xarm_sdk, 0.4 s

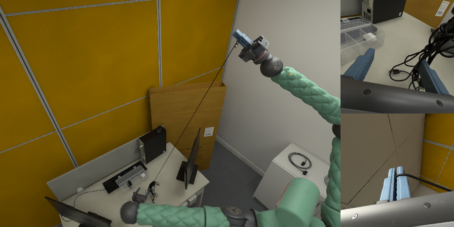R 460 366 1467, 14 80 58, 49 45 -74, 2. L 457 867 126, 95 -15 -28, -14 -99 3, 78. Camera -384 524 1702, 77 11 -63, 14 -99 1
right.set_servo_cartesian([459.9, 366.1, 1467.2, -52.1, -19.5, -24.4])
right.set_gripper_position(18)
left.set_servo_cartesian([457.4, 867.3, 125.8, 173.8, -73.4, -2.4])
left.set_gripper_position(605)

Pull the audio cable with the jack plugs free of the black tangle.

right.set_servo_cartesian([459.0, 351.9, 1478.9, -51.1, -19.6, -25.2])
right.set_gripper_position(0)
left.set_servo_cartesian([457.5, 869.6, 120.8, 179.7, -72.2, -7.6])
left.set_gripper_position(592)
